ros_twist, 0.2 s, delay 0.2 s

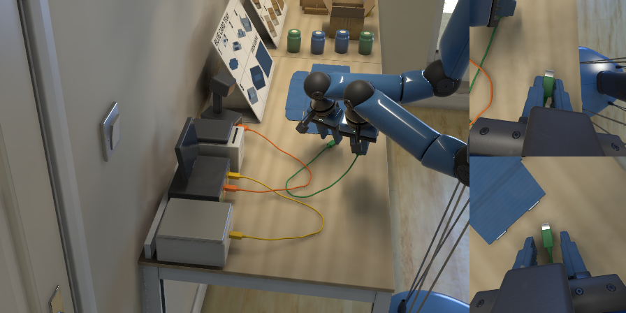R 421 -268 37, -22 -36 -90, -86 52 0, 37. L 347 -105 109, -10 -41 -90, -97 25 0, 16. Base. Camera 451 1416 1069, 12 -82 -55, -99 -15 0

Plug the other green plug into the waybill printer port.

right_twist: {linear: {x: -0.003, y: -0.004, z: -0.029}, angular: {x: 0.03, y: -0.01, z: 0.04}}
right_gripper: {position: 0.000}
left_twist: {linear: {x: 0.000, y: 0.000, z: 0.000}, angular: {x: 0.00, y: 0.00, z: 0.00}}
left_gripper: {position: 0.000}
cmd_vel: {linear: {x: 0.000, y: 0.000}, angular: {z: 0.00}}
